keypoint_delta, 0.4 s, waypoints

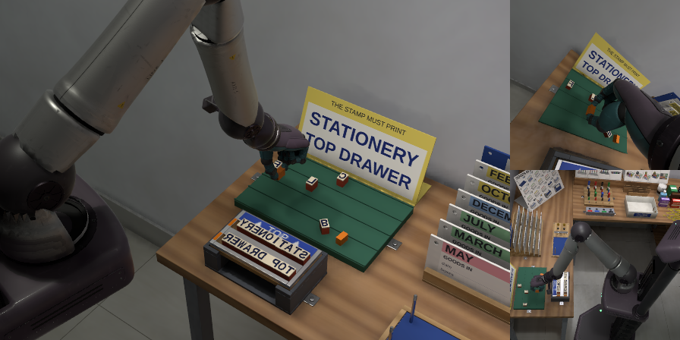R 22 994 1103, 1 100 0, 66 0 75, 7, tips 15 32 124, 16 63 125, 7 44 67, -10 40 60, -21 39 54. Base. Camera 1087, -2 67 74, 100 3 0

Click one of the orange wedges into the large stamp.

R428501411502500504491500496t502516495i502485495m500501496r500501497l500501498 B500500500
